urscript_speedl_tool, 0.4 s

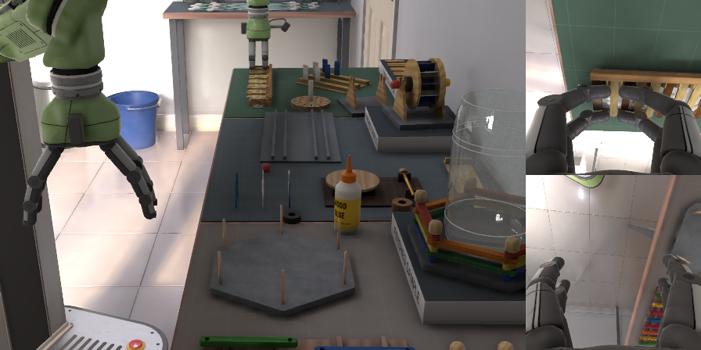R -223 373 793, 0 100 0, 99 0 11, 126, tips 18 -74 147, 18 74 147, -18 74 147, -18 -74 147. L -17 488 1969, -1 100 0, 0 0 -100, 8, tips 18 13 130, 18 -11 130, -18 -12 130, -18 13 130. Base. Camera 503, 0 39 92, 100 1 0

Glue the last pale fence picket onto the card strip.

speedl(in_tool([0.000, 0.000, 0.000, 0.00, 0.00, 0.00]), a=5) # right
rq_move(0) # right
set_thumb([0.000, 0.000, 0.000]) # right
set_index([0.000, 0.000, 0.000]) # right
set_middle([0.000, 0.000, 0.000]) # right
set_ring([0.000, 0.000, 0.000]) # right
speedl(in_tool([0.003, -0.002, -0.018, 0.00, 0.00, 0.00]), a=5) # left
rq_move(227) # left
set_thumb([0.000, 0.004, 0.002]) # left
set_index([0.000, -0.004, 0.001]) # left
set_middle([0.000, 0.000, 0.000]) # left
set_ring([0.000, 0.003, 0.001]) # left
set_base([0.000, 0.000, 0.000])
